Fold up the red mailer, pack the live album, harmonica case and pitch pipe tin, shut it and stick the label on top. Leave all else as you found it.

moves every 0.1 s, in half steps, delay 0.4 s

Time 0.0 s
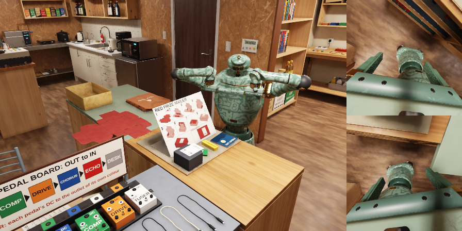C525 R562668677500600499412500547110e504625717 L634664642500600500412500548110e704618622

hold
R500494502 L500494502
R503482504e503484506 L503484504e506476511
R503468504498500500500e508468511 L503468504498500500500e509456521
R503454504e510456515 L503454506e510444525
R501446504e511452517 L503446504e508442525
R500448502e512450514 L500446500e508442523
R502454502e510452515 L500452502e505448519
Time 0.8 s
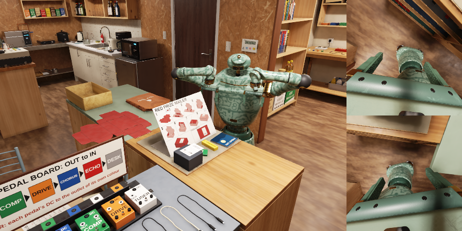C525 R563664677500600499412500547110e504622718 L635661643500600499412500548110e705613624

R502458502e510454513 L500458502e505454517
R500464500e508460511 L500466500e504460514
R500464500e508460511 L500464500e504458514
R500462500e510458511 L500460500e504456514
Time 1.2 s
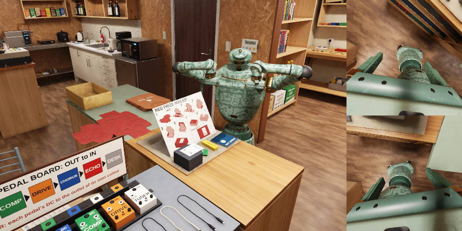C525 R563653678500600499412500547110e507612722 L635650643500600499412500548110e706601629

R500456500e510454513 L500456502e504454515
R500462500e510458511 L500462500e504458514
R500464500e507460509 L500464500e504458512
R500460500e509456509 L500460500e502454514
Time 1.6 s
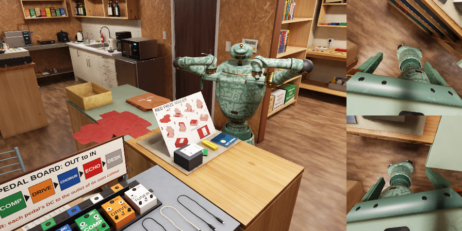C525 R563645678500600499412500547110e509603724 L635642643500600499412500548110e707592632

R500458500500500500500e509454509 L500460500e502452514
R500470500e507460507 L500470500e502458510
R500486498e505476503 L500486498502500500500e501472506
R500498498
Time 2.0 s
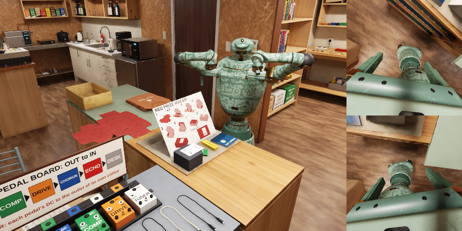C525 R563637678500600499412500547110e511594727 L635634643500600499412500548110e707583635

L500500498
hold
R500496502500500500500
hold
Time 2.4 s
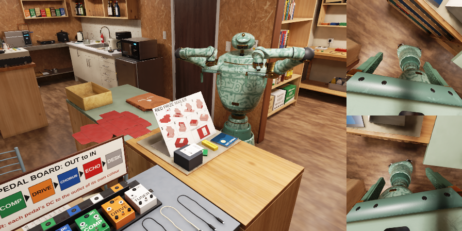C525 R563633677500600499412500547110e512588728 L635630643500600500412500548110e707577636

B501498499
B502492496
B504483493
B507473489
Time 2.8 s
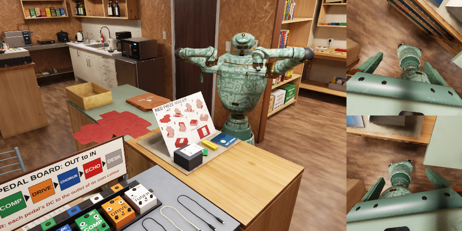C525 R562633677500600499412500547110e511589728 L635630642500600500412500548110e707577636

B510465485
B511457482
B512450479
B514444477
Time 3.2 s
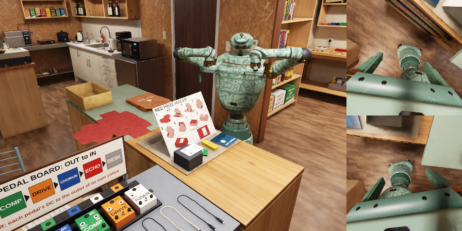C525 R555633680500600499413500549110e505588732 L627630644499600500413500550110e699577637

B516440474
B516436473
B517432471
B517429470
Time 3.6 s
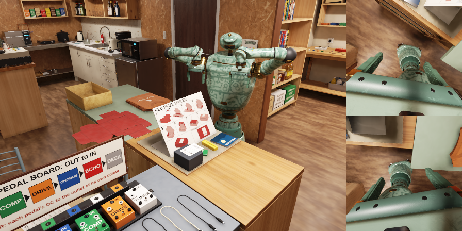C525 R531633691500600499416500554110e484588745 L600630650500600500416500555110e672577639

B517429470
B517430471
B517432471
B517435472
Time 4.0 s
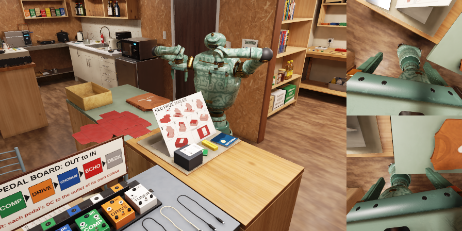C525 R503633705500600499420500560110e464589760 L569630660500600500420500561110e645577642

R502498502 B516439474
B514444477
B512450479
B511457482
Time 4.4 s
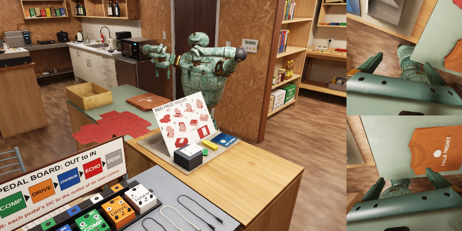C525 R467633727500600499426500567110e430589789 L529630676500600500427500568110e598577652

B510465485
B507473488
B505481492
B503490496
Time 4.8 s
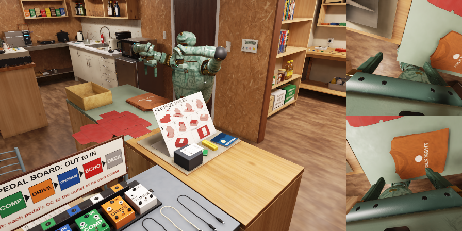C525 R445633744500600499431501572110e412588808 L503630689500600500431500572110e571577661

hold
hold
hold
hold
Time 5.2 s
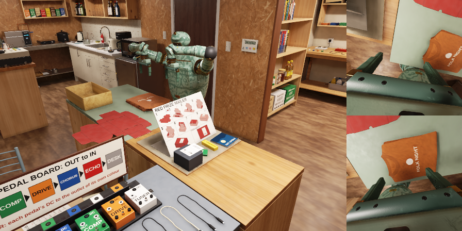C525 R436633751500600499432501574110e405588815 L493630695500600500433500574110e560577665

hold
hold
hold
R506502499502508488460 L495500495498502502460
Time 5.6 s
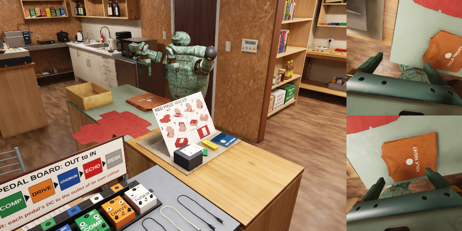C525 R437633751500600499432500574110e405588815 L493630694500600500433500574110e560577665

R514506498504518473460 L486502486499506504460
R521510491504534451460 L474506474495510507468
R528506483507546430488 L466510463493512507500
R523498476508554424500 L463510459493512509500
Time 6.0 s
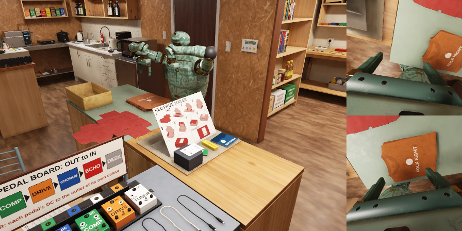C525 R437633751503600500434502575101e405589815 L493630694499600500433500574092e560577665

R512488472509556426500 L465510459493512509500
R501480465509556430500 L467510459491510507500
R489474459509556430500 L469512458491510507500
R473470456509556432500 L469512458491510507500
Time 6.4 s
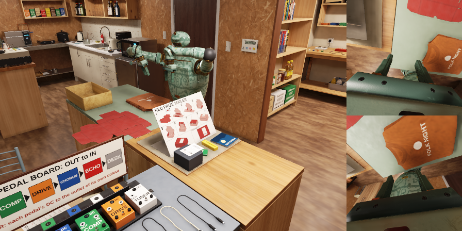C525 R442635748545589497465521591060e401603817 L486632687494600496439499580060e558580662

R458470452512558433500 L473514456491508506500
R444470450514558433500 L473514456489508506500
R431472448514560433500e504540528 L475514455489508506500
R415476449514560433500e504534528 L477514457490506504500
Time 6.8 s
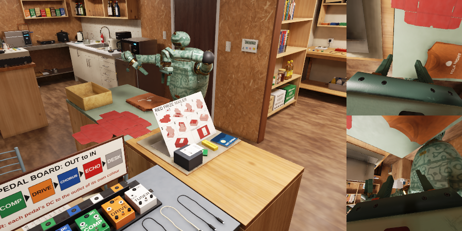C525 R439630739578558476515519597060e399617822 L479634678488599492446501584060e555585660

R403480451514560433500 L479514455490504504500
R392486454516558435500 L479516455490504502500
R382492458516558435500 L479516455490504502500
R378500460516558433500 L481516454490504500500
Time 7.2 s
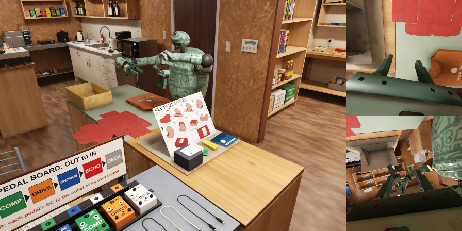C525 R425624729581522445558492581060e400625827 L474637669485598485450505587060e553589659

R377508463515556431500 L483518454490502500500
R377512463517556430500 L481518454491502497500
R383518462517554428500 L481520456491500497500
R392520460515550427500e500506488 L479518459493498495500
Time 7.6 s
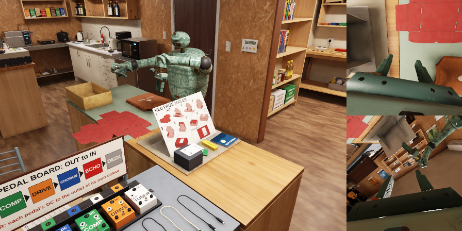C525 R401623720556497417572451550060e401632831 L469641659484596479453511587060e550593658

R402524457512548425500e499502478 L476518463493494495500
R416524453510548425500e498498472 L473516470497494494500
R429526450508546424500 L472514478499492496500
R446524450506544422500 L470512487502492498500
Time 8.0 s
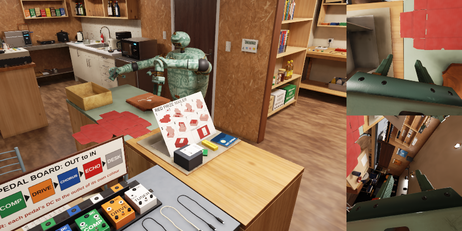C525 R378626714521488403553418521060e402635831 L466645650485596475453516587060e547595657

R460520450504542422500 L467512493502492498500
R474520453502542423500 L465512495504492499500
R483522458500544421500 L465516497507490503500
R493528467500546423500 L465520495509490507500
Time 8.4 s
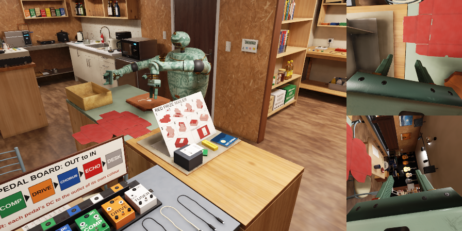C525 R359632703478496403498400505060e401634822 L459649644491596473449519584060e537597659

R496534476502546423500 L464526491509492509500
R500544488504546424500 L468532487509492509500
R502554502506546424500 L471536484510492511500
R506566515510548425500 L477538479508492513500
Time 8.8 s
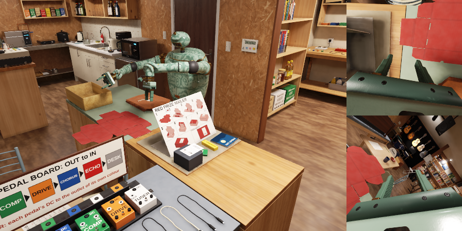C525 R354638695451516414447416515060e401632811 L451652643492597477443514581060e528600662

R512574526515548427500 L480538477508494513500
R522578537519546426500 L484540476506494511500
R532578546521546426500 L488542474504494510500
R545578554526546423500 L492542473504494510500
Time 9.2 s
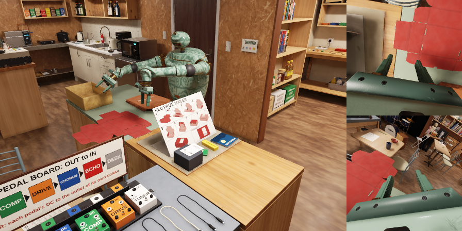C525 R354648694443544431421449534060e403632803 L445659640487598483439505579060e524605663

R558570558530544422500 L496542472504494510500
R554548548527532439500 L501534478501496508500
R540526532518520461500 L502522486
R519510517509510480500 L501508494500498502500
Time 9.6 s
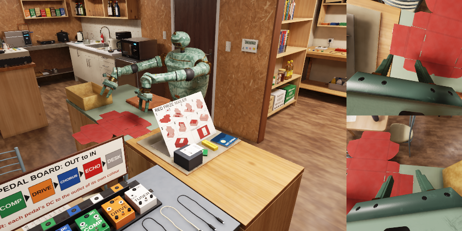C525 R359665702457579457419488558060e405631795 L442667635481597487435497576060e523612663

R507502507
R502500502502500498500
hold
hold
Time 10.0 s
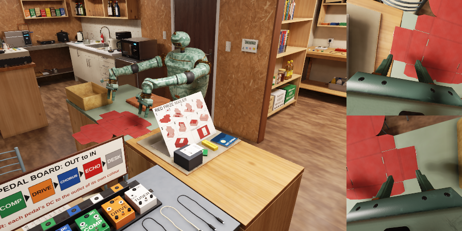C525 R368674711484596477433507574060e407630789 L442674631477597488433493574060e523617662

hold
hold
R498498502
L500496502
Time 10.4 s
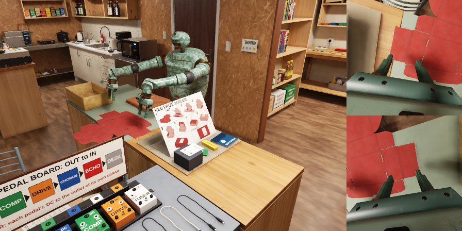C525 R369674711486596478433507574060e407630788 L441674631477596488433493574060e523617662

R500496502
hold
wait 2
R496536513 L511534492
R490572524 L520568483500502500500
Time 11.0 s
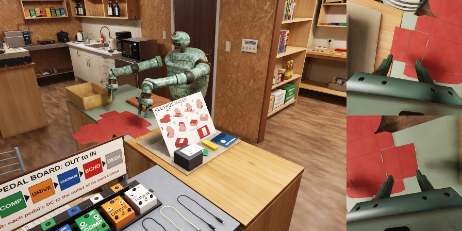C525 R368674711486596478433507574060e407630788 L441674631477596488433493574060e523617662

R486590528500502500500 L525586476
R486584527 L521580477
R492574524 L518570483
R495562517 L514558488
R498548511 L507546495e497518507
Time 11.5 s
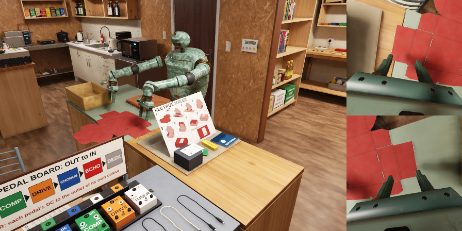C525 R367681714486596478433507574060e407634790 L443681629477597488433493574060e524621662

R499536504 L504536497
R500532502 L502530500
R502528500 L502528500
R502518500 L500516500
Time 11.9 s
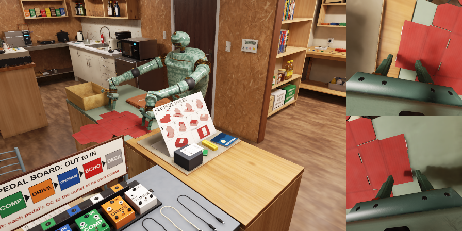C525 R365699719485596478434507575060e408643794 L447697625477597488433493574060e524630663

L500512500500502500500
hold
L500512500
R502514500
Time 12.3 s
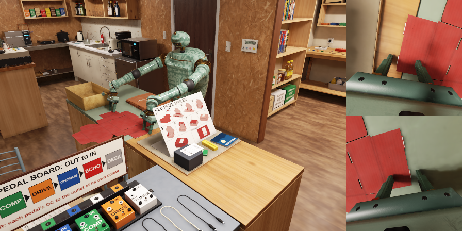C525 R365703719485596478434506574060e409644793 L447702625476596488433493574060e523632664

R506510499 L499506506
R510504496 L500502512
R515500494e497496505 L499500516
R519498489 L495498521
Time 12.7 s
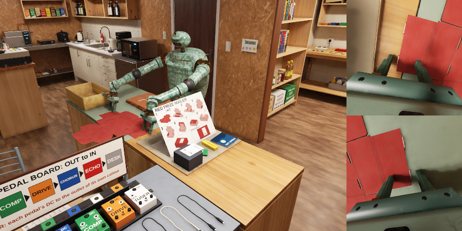C525 R365703719483596479433505574059e409644793 L447703625476596487434494575060e522632664

R516498487 L493498519
R514498488 L492498513
R509498493 L495498509
L495498507
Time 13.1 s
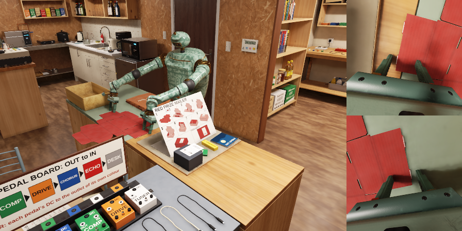C525 R366703718484596479433505574060e409644793 L447703626477596487434494575061e524632663

hold
hold
R507486495 L495486507
R509474493 L493474509
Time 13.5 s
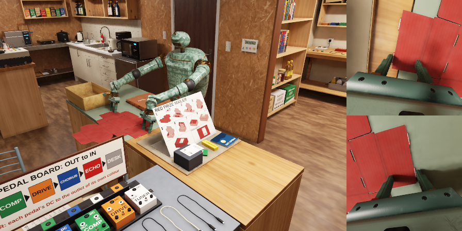C525 R367703717484596479434506575061e409644792 L446703628477596487434494575062e524631663

R510464488 L490464512
R514460486 L486462516
R519458481495500497500 L483458523503500504500
R523456476493500495500 L478458528505500505500
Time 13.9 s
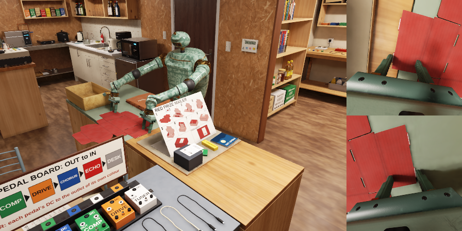C525 R368702717484597479434505575061e409643793 L446701628477597487434494575062e524630663

R528456471488500490500 L473458533512500510500
R526462472486498488500 L474464530514500512500
R505484493493498493500 L495486507509502507500
R483508519502500500500 L517510481500502500500
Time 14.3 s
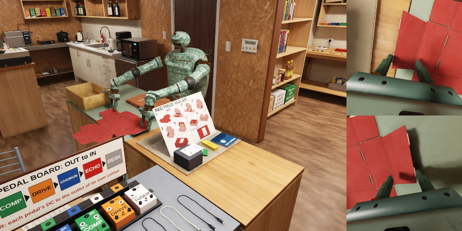C525 R369695715484596479434505575061e408640793 L445694629477596487433494574062e524627662

R472532531505500505500 L528532469495500495500
R476548528505500507500 L524546474493500495500e502516502
R483558521 L516558485495500497500e497522505
R493556509502500502500 L509558493e493526507
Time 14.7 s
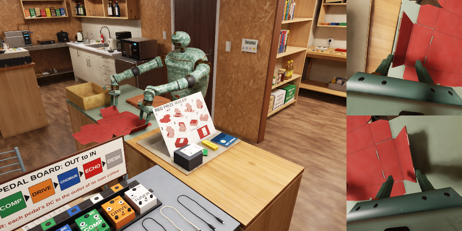C525 R371688713489596474434512574060e407638793 L443688632473596492434488574061e526625661

R499538504 L506538497
L502510498
hold
hold
